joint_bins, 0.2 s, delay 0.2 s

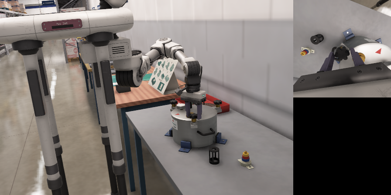R joints -47 103 91 144 83 79 -126, 499 -123 183, -1 0 -100, -49 87 0, 51. Torso joints 690. Base. Camera -26 -1242 660, 25 92 -29, 95 -29 -9

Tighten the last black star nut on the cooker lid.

128 128 128 128 128 128 123 28 128 128 128 128
